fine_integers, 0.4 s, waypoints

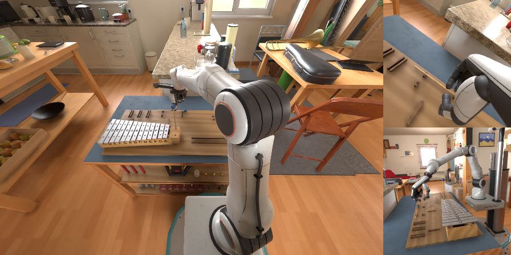R 671 273 819, -9 12 -99, 99 12 -7, 3, tips 24 49 154, 25 85 156, 9 61 105, -14 57 94, -31 55 85. Base. Head 0 48. Camera 20 157 1349, 67 0 -74, 0 -100 0
67062,27319,81866,-19889,-22410,-501,325,2428,4864,15443,2521,8505,15649,901,6134,10486,-1401,5698,9359,-3064,5517,8450,0,0,0,12,8362

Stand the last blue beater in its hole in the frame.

71482,27105,77336,-19804,-19033,-3396,335,2417,4846,15451,2500,8496,15648,891,6145,10510,-1408,5739,9352,-3037,5516,8456,-3,-9,-1,30,8371
